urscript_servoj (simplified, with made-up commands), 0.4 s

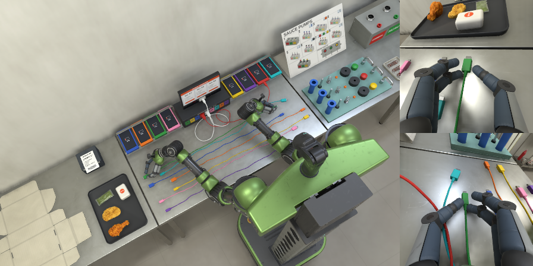R joints -18 21 88 -52 -92 164, 569 -258 778, -28 -81 -51, -94 13 31, 8, tips 0 -13 146, 12 18 146, -12 7 142. L joints 17 22 87 -37 -68 143, 574 565 780, -28 81 -52, 95 15 -28, 21, tips 0 20 147, 12 -21 147, -12 -14 144. Torso joints 434. Base. Camera -211 459 2608, 42 -13 -90, -48 -87 -10
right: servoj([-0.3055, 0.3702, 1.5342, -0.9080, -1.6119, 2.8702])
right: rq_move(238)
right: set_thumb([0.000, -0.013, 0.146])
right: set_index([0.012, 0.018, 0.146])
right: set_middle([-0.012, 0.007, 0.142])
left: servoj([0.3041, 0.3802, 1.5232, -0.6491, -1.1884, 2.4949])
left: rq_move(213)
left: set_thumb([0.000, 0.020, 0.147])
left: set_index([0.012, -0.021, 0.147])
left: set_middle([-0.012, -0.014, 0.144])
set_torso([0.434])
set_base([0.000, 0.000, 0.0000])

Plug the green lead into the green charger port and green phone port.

right: servoj([-0.3053, 0.3703, 1.5329, -0.9075, -1.6109, 2.8715])
right: rq_move(255)
right: set_thumb([0.000, 0.000, 0.141])
right: set_index([0.012, 0.017, 0.146])
right: set_middle([-0.012, -0.019, 0.124])
left: servoj([0.3061, 0.3826, 1.5222, -0.6550, -1.1963, 2.5023])
left: set_thumb([0.000, 0.022, 0.147])
left: set_index([0.012, -0.020, 0.147])
set_base([0.000, 0.000, 0.0004])
